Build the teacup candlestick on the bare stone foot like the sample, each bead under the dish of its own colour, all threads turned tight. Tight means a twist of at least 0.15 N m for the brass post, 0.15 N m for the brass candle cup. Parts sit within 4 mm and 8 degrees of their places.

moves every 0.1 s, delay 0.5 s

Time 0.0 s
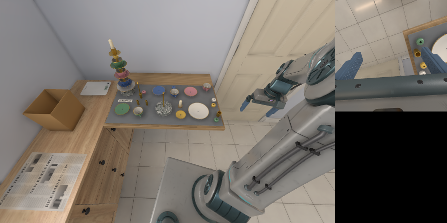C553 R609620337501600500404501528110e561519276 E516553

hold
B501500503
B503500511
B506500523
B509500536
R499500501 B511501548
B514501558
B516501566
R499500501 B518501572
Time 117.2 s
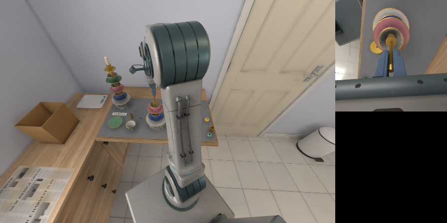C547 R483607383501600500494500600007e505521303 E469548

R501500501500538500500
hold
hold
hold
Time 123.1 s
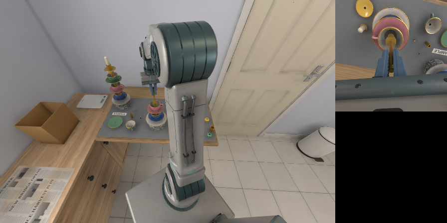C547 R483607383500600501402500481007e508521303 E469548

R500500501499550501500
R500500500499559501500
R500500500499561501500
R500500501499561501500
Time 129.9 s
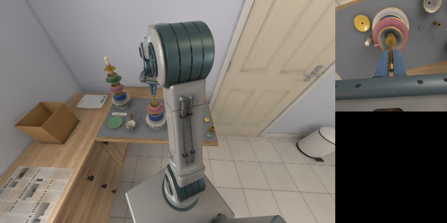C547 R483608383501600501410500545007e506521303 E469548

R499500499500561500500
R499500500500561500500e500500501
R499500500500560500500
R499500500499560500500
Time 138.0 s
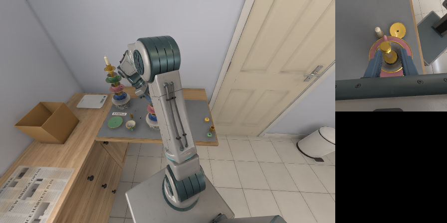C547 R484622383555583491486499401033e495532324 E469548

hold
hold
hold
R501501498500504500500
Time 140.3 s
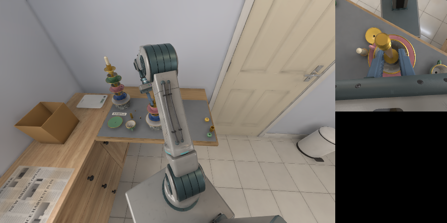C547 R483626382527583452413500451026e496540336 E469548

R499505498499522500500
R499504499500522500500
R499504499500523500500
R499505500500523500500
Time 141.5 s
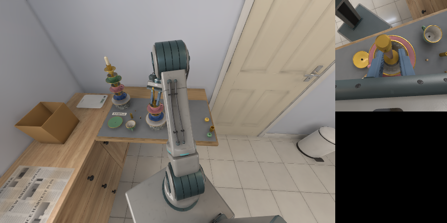C547 R482626381480583448406499535026e504538335 E469548

R500505500500523499500
R500504500500522499500
R501504500500522499500
R501504500500522500500
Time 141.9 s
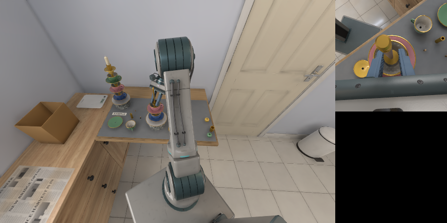C547 R482626382466583456421499561026e506535332 E469548

R501504501499518500500
R502504500499511500500
hold
R502503500500502499500
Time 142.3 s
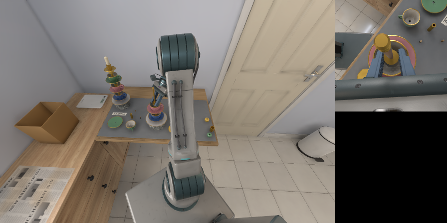C547 R481627382455583468442499581027e508531327 E469548

hold
hold
R502502500500501499510
R502501500500501499507
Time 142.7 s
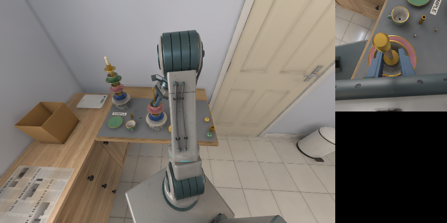C547 R481627382448583479461499592026e509529323 E469548

hold
hold
hold
hold
R500496500500486500500
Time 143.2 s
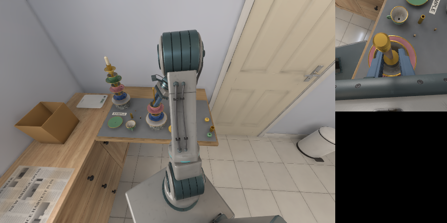C547 R481627382448583479462500592034e509529323 E469548

R500492500500472500500
R501494500500463499500
R501498499500461500500
R501500498500461500500
R501500499500461500500
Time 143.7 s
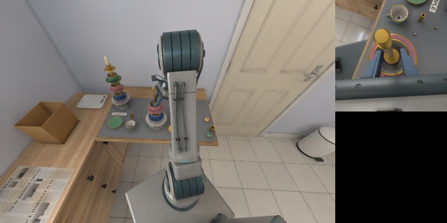C547 R481627382448583479462500593033e509529322 E469548

R501500499500461500500
R501500499500461500500
R502502500500467500500
R501503500500474500500
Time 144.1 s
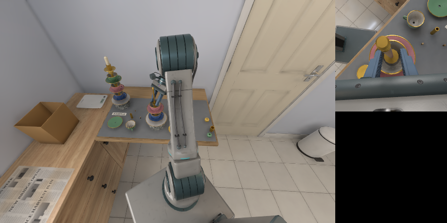C547 R482625382463584459426500567033e507533329 E469548

R501503500500485500500
R500501500500494500479
hold
hold
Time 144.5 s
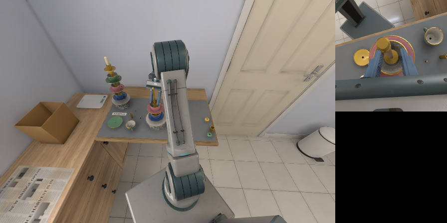C547 R483625381489583446402500520033e502538336 E469548

hold
hold
hold
R500501499500505500500
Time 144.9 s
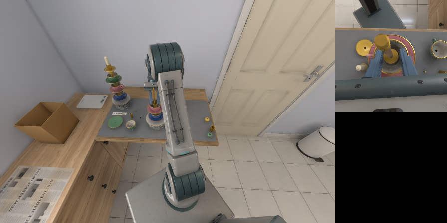C547 R483626382503583445400500495026e500540337 E469548

R499503499500512500500
R499505499500518500500
R499507500500520500500
R499507500500521500500
R499506501500521500500
R499505501500521500500
R499504500500521500500
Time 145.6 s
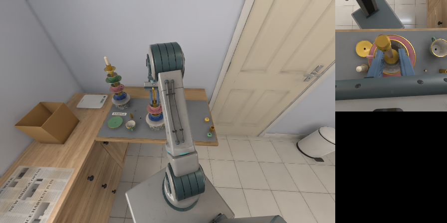C547 R483626382498583445400500504026e501539337 E469548

R499504501500521499500
R499504500500521500500
R500504501500522500500
R500504501500522500500
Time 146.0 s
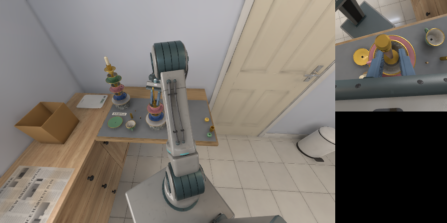C547 R482626382485583447404500527027e503538336 E469548

R500505501500521499500
R500505501500521499500
R500504501500521499500
R500504501500521499500
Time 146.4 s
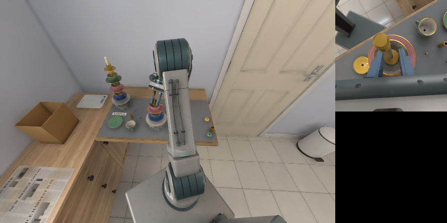C547 R482626382471583453414500552027e505536333 E469548

R500505501500521499500
R500505501500521500500
R501504501500517500500
R501504500
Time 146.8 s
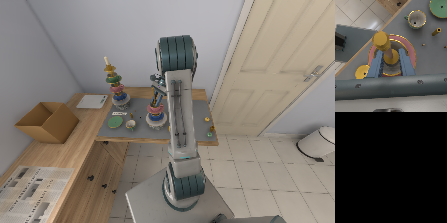C547 R482627382459583462432500573027e507533330 E469548

hold
hold
R501502500500502499510
R501501500500501499507
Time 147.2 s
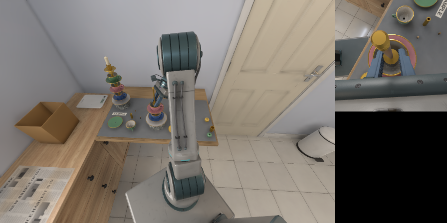C547 R481627382451583475454500589027e508530325 E469548

hold
hold
hold
hold
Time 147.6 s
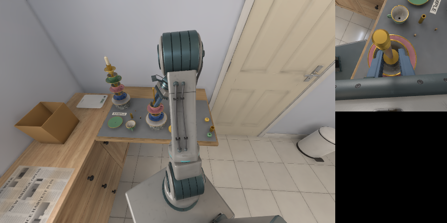C547 R481627382448583478460499592026e509529323 E469548

hold
R510490504
R521482506500500500503
R537488502500497500500
R547503494500493499503
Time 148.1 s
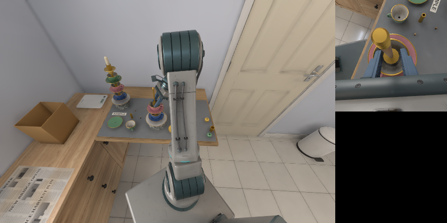C547 R481628382449583479461500592033e509529323 E469548

R553517488500491499500
R554523484500490499503
R553526482501490499500
R553527482501489498504
R553527481501489498500
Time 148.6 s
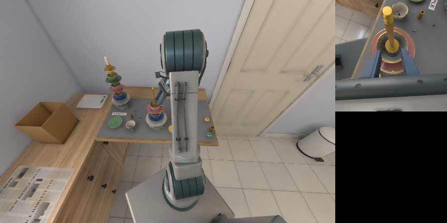C547 R489623383449583478460499592036e511528322 E469548

R553527481500489498500
R553527482500490499500
R553527482501490499500
R553527482501490499500
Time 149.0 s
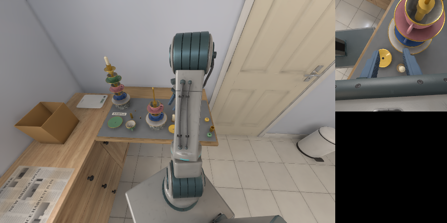C547 R510631377453584472449500586042e517531326 E469548

R553526482501489498500
R553527482501489498500
R552527483501490498500
R549525483501490499500
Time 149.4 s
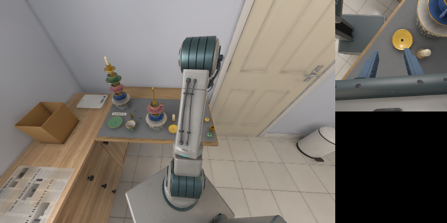C547 R531642370459585467436500577046e524535332 E469548

R544523485501491499500
R531522490500494499500
R516521494500497499500
R505514498
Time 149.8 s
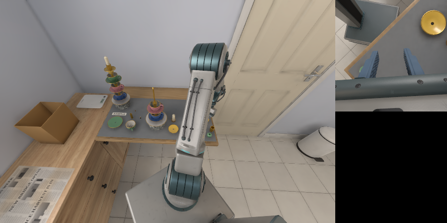C547 R552653362466586462426500567046e533540337 E469548

hold
hold
hold
hold
